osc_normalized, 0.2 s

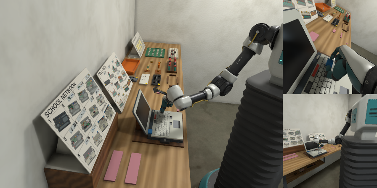R 410 -460 68, 17 -17 -97, -72 -70 0, 15, tips 17 26 107, 17 66 109, 7 45 63, -10 43 56, -22 41 51. Base. Camera 1197 319 810, -54 -68 -50, -79 61 3

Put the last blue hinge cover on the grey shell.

[0.051, -0.108, -0.005, 0.005, -0.030, 0.014, 1.00, 0.000, 0.000, 0.000, 0.000, 0.000, 0.000, 0.000, 0.000, 0.000, 0.000, 0.000, 0.000, 0.000, 0.000, 0.000, -0.002, -0.001, 0.000]
